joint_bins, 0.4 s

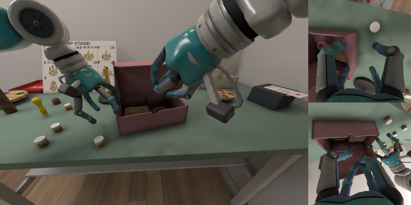R joints 71 42 -72 138 33 -78 46, 385 -30 1020, 59 44 -68, 19 74 65, 25, tips 0 -31 122, 6 0 123, 0 8 123, -6 0 123. L joints 55 45 -54 108 74 -81 35, 437 131 926, 7 -29 -95, -85 48 -21, 80, tips 0 47 123, 47 0 123, 0 -46 123, -46 0 123. Torso joints 483. Base. Head -3 30. Camera 165 -5 1102, 87 -5 -50, -5 -100 0

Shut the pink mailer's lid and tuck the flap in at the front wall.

127 128 128 124 127 133 126 25 128 129 128 127 128 127 128 127 128 130 128 128 128 128 128 128 128 128 128 176 128 128 128 128 128 128 128 128 128 128 128 128 128 128 128 128 128 128
